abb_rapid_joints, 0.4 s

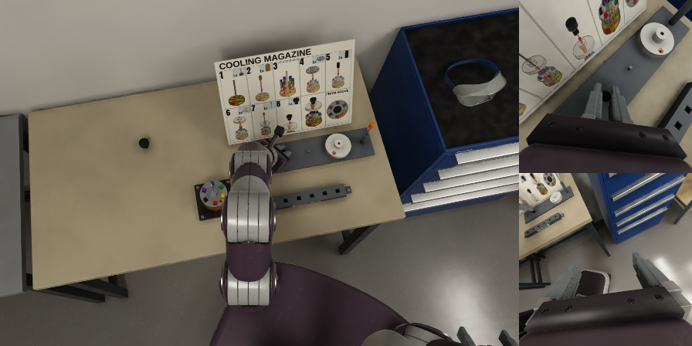R joints 94 24 19 135 58 44 11, 181 -363 249, 61 30 -73, 33 -94 -10, 94. L joints 23 38 78 44 -70 -27 -150, 505 274 43, 57 -22 -79, -36 -93 1, 17. Torso joints 870. Base. Camera -31 126 1396, 31 13 -94, 40 -92 0
T_ROB_R: MoveAbsJ [94.1,23.6,19.1,135.3,58.3,44.0,11.0], vmax, fine, tool0;
T_ROB_R: g_MoveTo 94.0;
T_ROB_L: MoveAbsJ [23.1,38.4,78.4,44.2,-70.1,-27.1,-149.6], vmax, fine, tool0;
T_ROB_L: g_MoveTo 16.9;
Set_torso [870.0];
Set_base [0.0,0.0,0.0];

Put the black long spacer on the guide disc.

T_ROB_L: MoveAbsJ [25.7,25.4,80.4,54.7,-74.1,-27.8,-147.8], vmax, fine, tool0;
T_ROB_L: g_MoveTo 8.9;
